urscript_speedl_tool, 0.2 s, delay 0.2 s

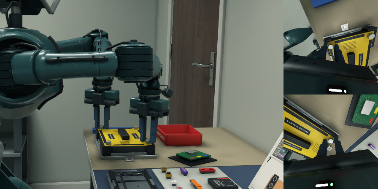R 29 312 1252, 0 100 -1, 86 0 -52, 23. L -128 312 1425, 1 100 1, 95 0 -30, 23. Base. Camera 371, 0 14 99, 100 -3 0

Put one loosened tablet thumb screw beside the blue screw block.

speedl(in_tool([0.000, 0.000, 0.000, -0.01, 0.03, 2.21]), a=5) # right
rq_move(201) # right
speedl(in_tool([0.000, 0.000, 0.000, -0.02, 0.01, 2.21]), a=5) # left
rq_move(203) # left
set_base([0.000, 0.000, 0.00])
